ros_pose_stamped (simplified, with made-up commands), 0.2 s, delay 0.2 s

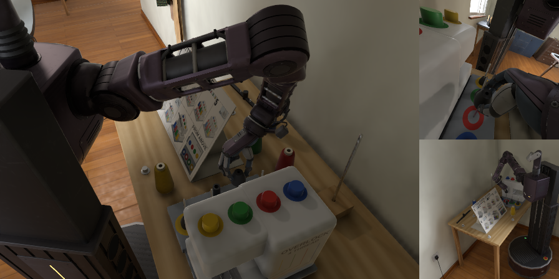R 90 -405 170, -35 -10 -93, -31 95 1, 28, tips 12 17 105, 21 57 105, 5 59 105, -9 36 47, -18 35 43. Base. Camera -371 -407 769, 69 11 -72, 13 -99 -2
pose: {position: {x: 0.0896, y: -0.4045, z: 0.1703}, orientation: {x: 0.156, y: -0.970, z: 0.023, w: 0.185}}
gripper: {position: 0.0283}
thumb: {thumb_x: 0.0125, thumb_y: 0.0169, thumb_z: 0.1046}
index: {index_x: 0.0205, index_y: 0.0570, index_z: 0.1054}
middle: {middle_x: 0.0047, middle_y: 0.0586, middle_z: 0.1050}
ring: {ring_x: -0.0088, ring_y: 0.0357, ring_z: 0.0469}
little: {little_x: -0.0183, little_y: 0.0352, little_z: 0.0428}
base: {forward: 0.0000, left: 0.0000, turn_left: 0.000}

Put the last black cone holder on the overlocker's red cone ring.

pose: {position: {x: 0.0889, y: -0.4047, z: 0.1200}, orientation: {x: 0.156, y: -0.970, z: 0.024, w: 0.185}}
gripper: {position: 0.0127}
thumb: {thumb_x: 0.0132, thumb_y: 0.0257, thumb_z: 0.1029}
index: {index_x: 0.0198, index_y: 0.0522, index_z: 0.1043}
middle: {middle_x: 0.0045, middle_y: 0.0546, middle_z: 0.1038}
ring: {ring_x: -0.0090, ring_y: 0.0359, ring_z: 0.0467}
little: {little_x: -0.0179, little_y: 0.0352, little_z: 0.0427}
base: {forward: 0.0001, left: 0.0001, turn_left: 0.000}
